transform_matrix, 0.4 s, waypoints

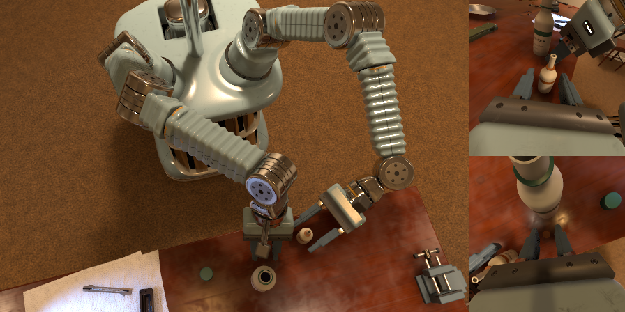R 667 20 780, 45 -11 -89, -24 -97 0, 32. L 656 111 790, 32 -88 -34, -94 -34 0, 50. Camera 748 -67 1663, -33 8 -94, 24 97 0
right matrix: 0.861 -0.238 0.449 0.667 -0.210 -0.971 -0.113 0.020 0.463 0.003 -0.887 0.780; gripper: 0.032
left matrix: 0.117 -0.940 0.320 0.656 -0.323 -0.341 -0.883 0.111 0.939 0.000 -0.344 0.790; gripper: 0.050

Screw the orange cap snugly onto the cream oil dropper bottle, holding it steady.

right matrix: 0.861 -0.239 0.449 0.667 -0.210 -0.971 -0.113 0.020 0.463 0.003 -0.886 0.781
left matrix: 0.118 -0.939 0.322 0.658 -0.323 -0.343 -0.882 0.107 0.939 0.000 -0.343 0.788
